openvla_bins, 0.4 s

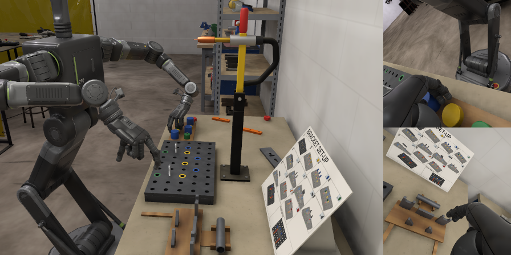R -154 96 930, 0 92 39, 96 11 -25, 96, tips 15 -12 123, 24 105 124, 6 106 125, -10 40 66, -22 39 60. L -80 9 1705, 0 92 39, 68 -29 68, 52, tips 15 -13 124, 24 -80 125, 6 -81 125, -10 -40 66, -21 -39 60. Base. Camera 670, 0 -92 -39

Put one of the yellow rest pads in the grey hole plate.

128 128 128 128 128 128 255 128 128 128 128 128 128 128 128 128 128 128 128 128 128 128 127 131 129 128 128 128 140 128 128 128 128 128 128 128 128 128 128 128 128 128 128 128 128 128 128
